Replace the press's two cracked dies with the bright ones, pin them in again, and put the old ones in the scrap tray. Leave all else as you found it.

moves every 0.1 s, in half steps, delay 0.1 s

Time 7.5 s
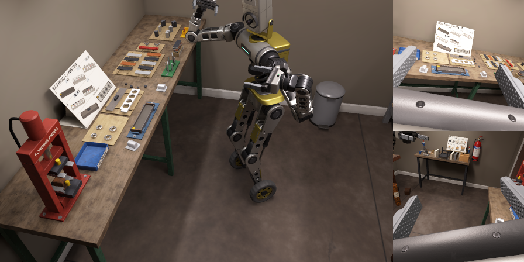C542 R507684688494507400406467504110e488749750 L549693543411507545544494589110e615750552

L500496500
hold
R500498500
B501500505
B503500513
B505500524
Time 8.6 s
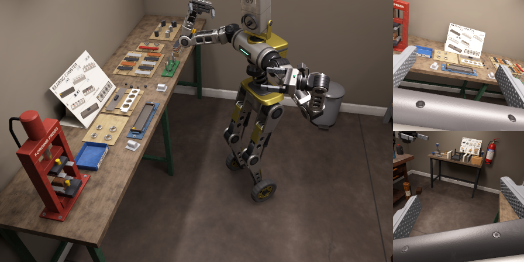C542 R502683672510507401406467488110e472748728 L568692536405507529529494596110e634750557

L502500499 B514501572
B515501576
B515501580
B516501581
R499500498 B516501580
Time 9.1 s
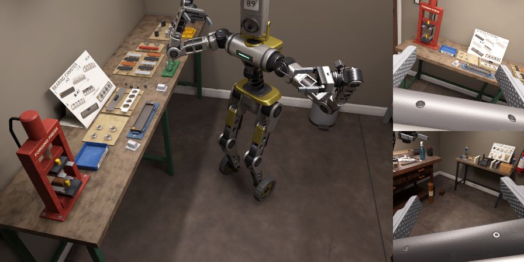C542 R501684642540507409414467460110e455748689 L605692532400507498498494600110e659750571

B515501578
B514501575
B514501571
B513501565
R498500501 B512501558
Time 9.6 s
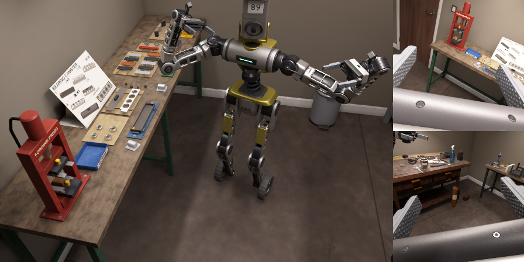C542 R506684617562507422427467440110e451748649 L635692538404507474473494596110e679750591

B510500550
L498500501 B508500541
L497500499 B506500531
B504500520
L499500498 B502500510
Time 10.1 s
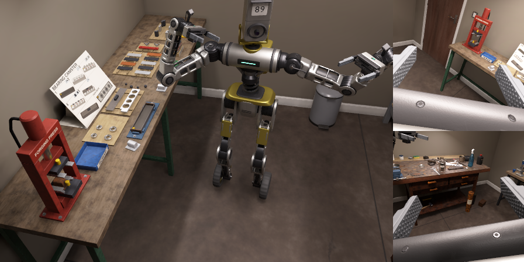C542 R513684603573507432438467429110e453748628 L652692545409507459458494591110e687750603

R497500504 L497498499 B503500502
B508500499
R499500498 B516500499
B525500500
B534500500
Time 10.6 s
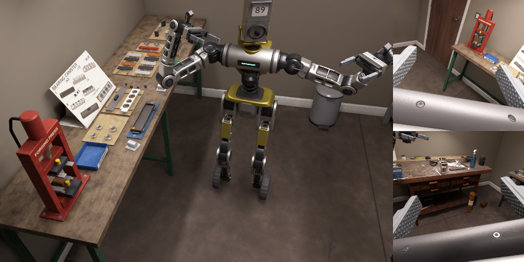C542 R512683599574507433438467429110e451748622 L652692541409507458458494590110e685749597

B541500500
B547500500
B553500500
B558500500
B562500500
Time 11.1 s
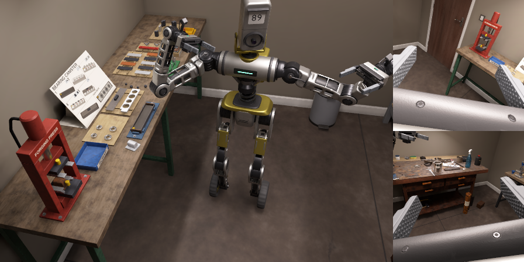C542 R504683576574507433438467429110e442748597 L644692518409507458458494590110e677749572

B566500499
B569500499
B571500499
B572500500
B572500500
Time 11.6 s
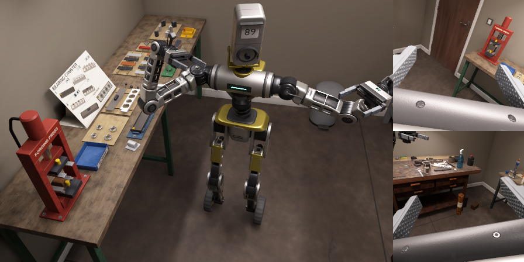C542 R492683541574507433438467429110e430748562 L632692483409507458458494591110e665749537

B570500500
B568500499
B566500499
B562500500
B557500500
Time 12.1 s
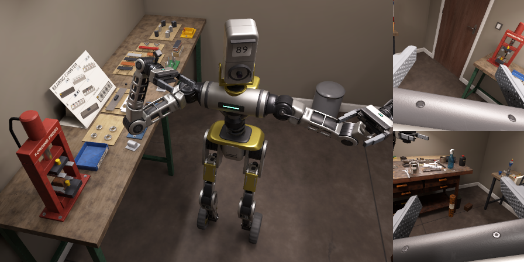C542 R479684502574507433438467429110e419748528 L619692444409507458458494591110e653749502

B552500500
B546500499
B539500500
B532500500
B525500500
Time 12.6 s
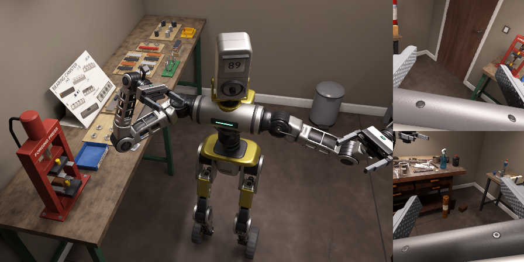C542 R472684481574507433438467429110e411748505 L612692423409507459458494591110e645749480

B517500500
B508500500
B502500497
B501500490
B504500480
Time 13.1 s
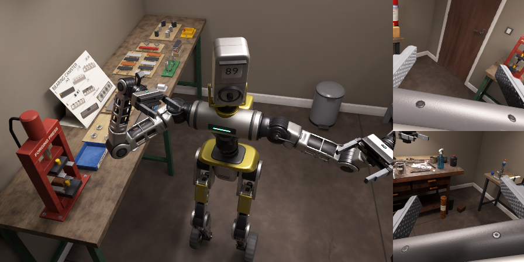C542 R469683477573507432437467430110e409748502 L608692417409507460459494591110e643749474

L496502497 B507500469
B509500459
R498500501 L497500499 B510500451
B512499443
B514499436
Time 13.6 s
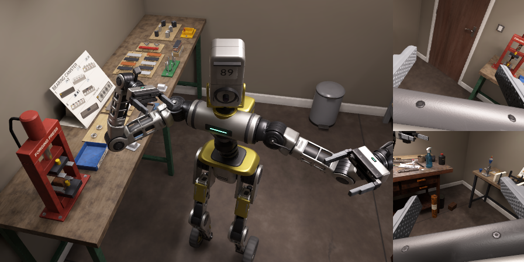C542 R461683482563507422428467439110e404748517 L590692403404507472472494596110e630750452

L496500497 B515499430
B515499425
R501500502 B516499421
R499500503 B516499419
B517499419
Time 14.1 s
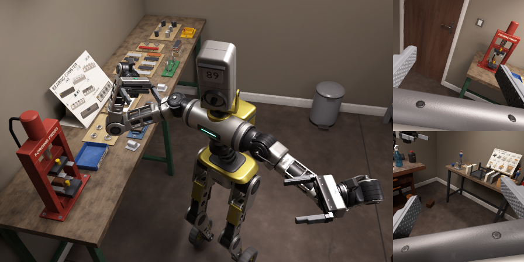C542 R445683495539507408414467461110e401748546 L548692384400507500499494600110e600749419

B516498420
B516499421
B515499424
B515499429
B514499435
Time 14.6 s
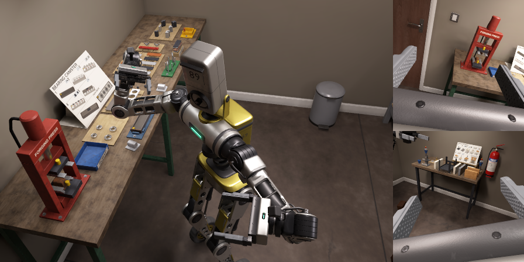C542 R433683515508507401406467490110e405748574 L495692377405507531531494595110e560749396

B512499442
L503500501 B510499449
R502500499 B508500458
B507500467
R501500497 B505500477
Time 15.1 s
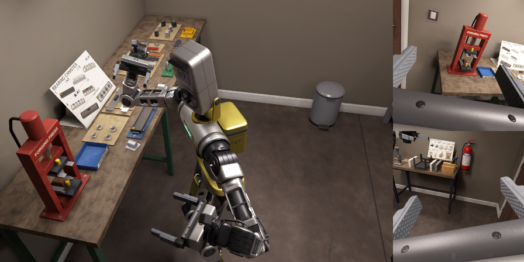C542 R429684527491507401406467506110e412748591 L467692381412507547546494588110e533749388

L502500499 B503500487
L504500500
hold
hold
hold
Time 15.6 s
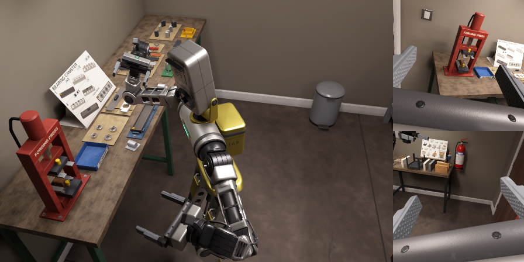C542 R428683529488507401406467509110e413748592 L463692381413507549549494587110e529750387

hold
Re505500513
Re517498539
Re528496558
Re533496562
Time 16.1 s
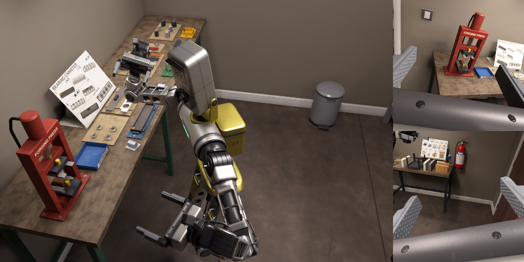C542 R428683529488507401406467509110e416748599 L462692382413507549549494587110e529750387

Re536490560
Re537490557
R495502496498500501460e538490552 L495500503500502500460
R472508474489502504460e520516519 L465500515501510506460
R445516451478508510460e499548482 L430502530503518510460
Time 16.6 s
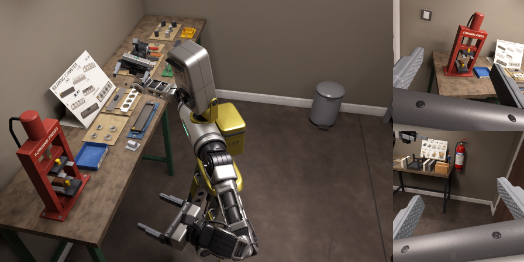C542 R426684527487503401407466511072e425747612 L460692383415505552552495585070e529749387

R421530429469512515475 L401512537508520514466
R413540423463518521500 L389524539513516515500
R415556431460524527500 L389540544517508518500
R419570442460528531500 L394550548517500518500
R423584454468530532500 L399556552517494518500
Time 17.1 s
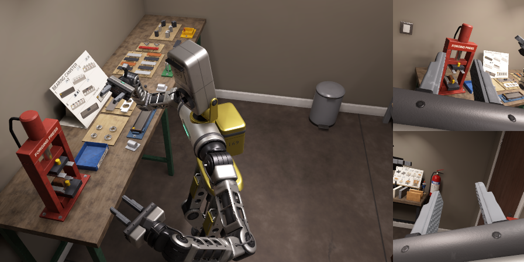C542 R404697509474468409419456539047e428774598 L432700394422487561562494578036e525751387

R427592461475530530500 L401556556517488518500
R426598470481530524500 L403558559519484517500
R422600480482530517500 L404558561518482515500
R417600491481530506500 L405558563518478515500
R414596502478532498500 L408558565517474514500
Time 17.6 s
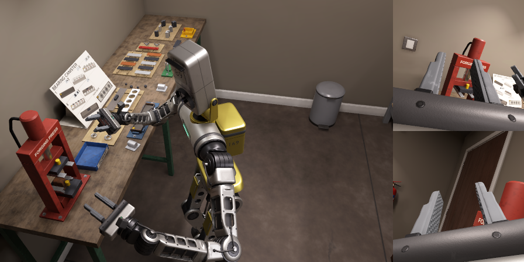C542 R383723501459445427443453567047e440788595 L406715410417467546551489585036e513769393

R424582513475534493500 L414562567516472512500
R438568521473532485500 L420564570513470511500
R452556529472524479500 L427570575508468507500
R462546535472518474500e555544439 L436574577506466503500
R470542540470510471500e556536448 L447580580502466499500e454540553
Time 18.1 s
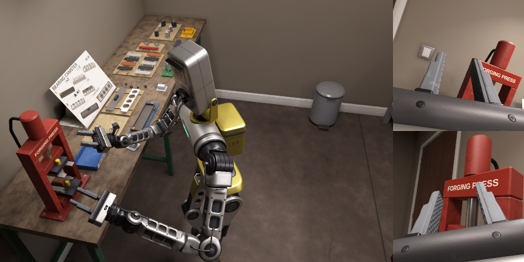C542 R368741507435439454458479588047e451800581 L385734429412457517527483595036e499784406

R474544544468500468500e548528464 L454584581499466494500
R475544546464488465500e537516488 L457586584495464487500
R474542547461480462500e525508504 L459588587493466479500
R467542548459474459500e513498523 L457588586494474464500
R464542543461470460500e505494529 L454588581495482455500
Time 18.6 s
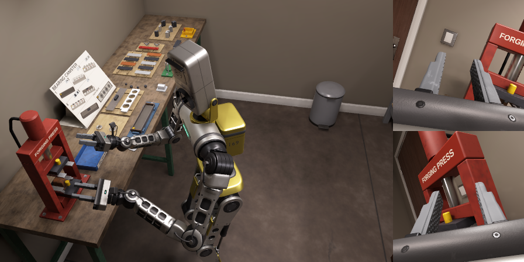C542 R360752520421451464448525582047e460803579 L373757452404472491495485599036e485792422

R471534530476478470500e509502504 L464562559495492462500
R483524519489488481500e517512477 L480536534495500475500
R491514509495492487500e511506487 L489520518497502483500
R491514509496494489500e495494524 L491516517498504485500
R488518511498494488500e484484548 L490516519498504485500
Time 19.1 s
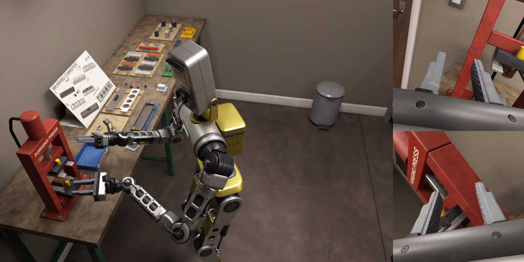C542 R356759525417462459445545570047e461803580 L367767462401495490490491599036e477789426

R490520510497494486500e481480552 L489518518498502485500
R490518510497494486500e482478549 L489516518499502487500
R490516510497494486500e483476547 L489516518499504487500
R491522512502496483500e476466559 L488522527496506481500
R495546519513502474500 L485538543494514469500
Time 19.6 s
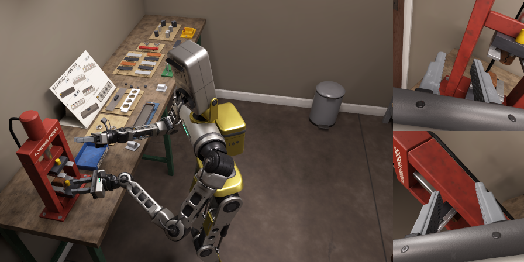C542 R353764528415472456448554566047e456797594 L364772468401509493492494600036e472786427

R499568526524508466500 L483552560493520458500
R507574521536518466500 L487558567492528454500
R519570510546526467500 L494564570491534452500
R522560499549532468500 L501558559492532461500e465468508
R520552495546534467500 L503544546496524472500
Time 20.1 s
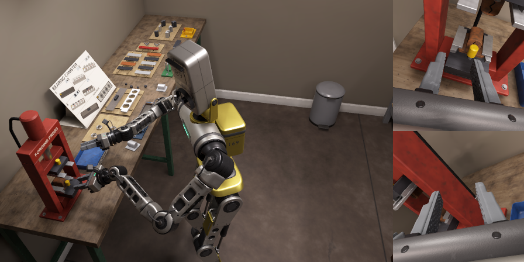C542 R356781532405512471477539589047e445781609 L361787485413546514516501599036e461777428

R519546496540532466500e463518443 L504526528500516484500
R520540498537530463500 L501510511501506493500
R523536501533526461500
R526532501529522461500
R526524501523516467500
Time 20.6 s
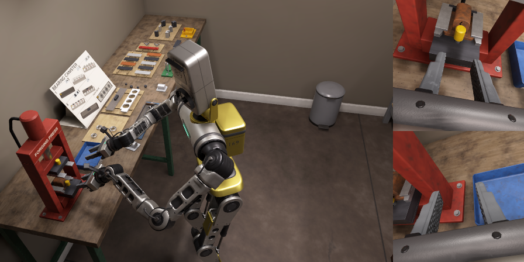C542 R362792531412548504509509599047e435784594 L362791488417553520523500597036e459775429

R522518499516510475500
R514510501510506485500
hold
hold
L471508505
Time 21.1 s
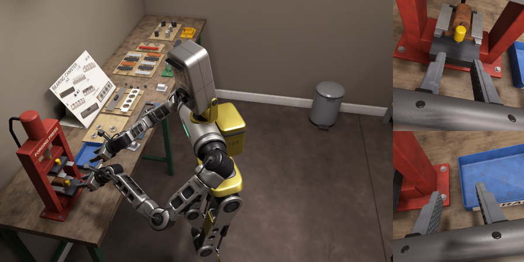C542 R365794531419558513515499599047e433785589 L362791488417553520523500597036e459775429

L441516510
L433516512498502501500
L442512512
L451508511500500500500
L461506508
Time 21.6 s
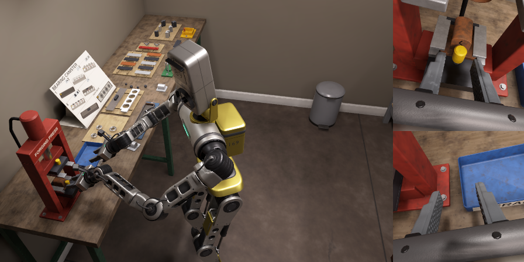C542 R365794531419558513515499599047e433785589 L346794491417553520523500597036e451770439

L478504506
hold
L500500500
hold
hold
hold
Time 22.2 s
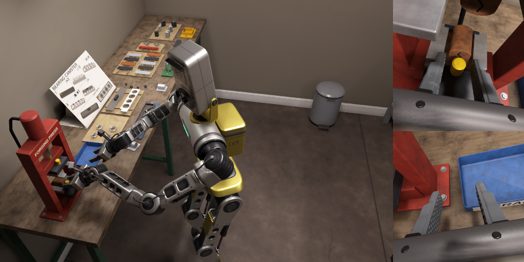C542 R365794531419558512515500599047e433785589 L344795492417553520523500597036e450768442

L500500500500500500464
hold
hold
hold
L500488500
L500464500
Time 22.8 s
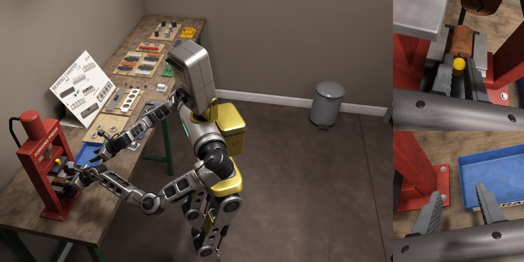C542 R365795531419558512515500599047e433785589 L344794492417553520523500597017e450768442

L513452495
L542462488
L553478468500498496500
L544480443497496490500e521502447
R496498481 L523478418496494484500e513484449
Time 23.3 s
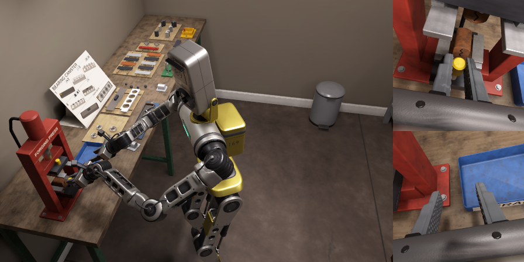C542 R365795531419558512515500599047e433785589 L353785485419556518522500598017e453768431

R490496450500502504500 L506478396496492477500e506466453
R484494419500506509500 L494478384495492475500
R480492399502506512500 L492480388495492475500
R479490388502506512500 L493482405497492479500
R478490386501506513500 L497484429498494485500
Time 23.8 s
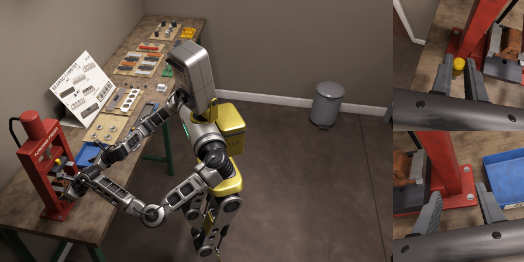C542 R361793510416551517519499598047e427785567 L352780457431572510515500599017e453757421

R469492396501506513500 L498490455498496492500
R454496414501504511500 L498496480
R437502446501502506500 L499498498499498498500
R427510481
R428510506498500501500 L501500502500500500500
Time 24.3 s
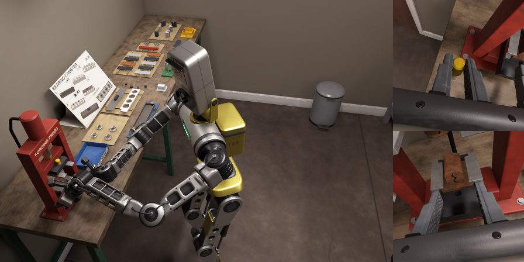C542 R347793491413544521523500597047e424777545 L352778452434575508513500599017e453755421

R437506515498500501500
R448504513
R454502512
R468502509
R487500505
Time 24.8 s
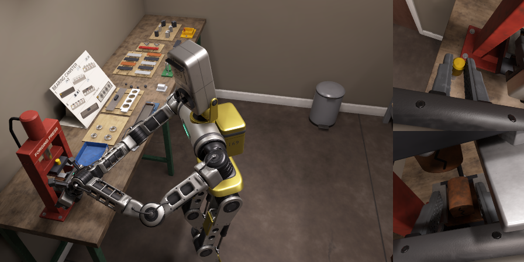C542 R334794494413544521523500597047e421772543 L352778452434575508513500599017e453755420

hold
hold
hold
R498500501500500500460
R498500501500500500460
R500500500500500500460
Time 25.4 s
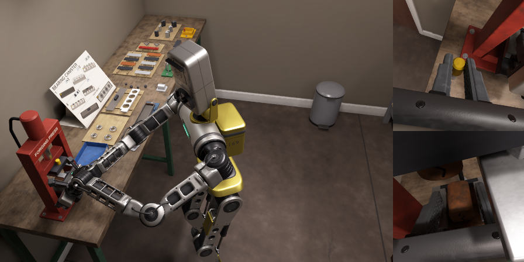C542 R333794494413544521523500597031e421772543 L352778452434575508513500599017e453755420

R500500500500500500490
R519500496500500500490
R550500488500500500490
R578500479
R590498477
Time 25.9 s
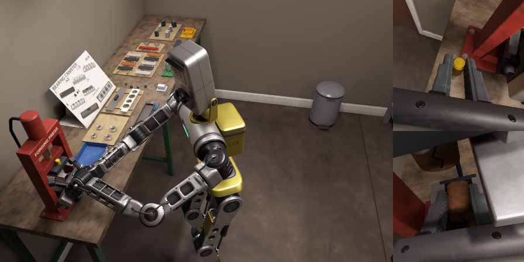C542 R340794493413544521523500597030e423776545 L352778452434575508513500599017e453755420

R589492491
R582480516499500503500
R562476553502500508500
R537482590503500510500
R516494615502500508500
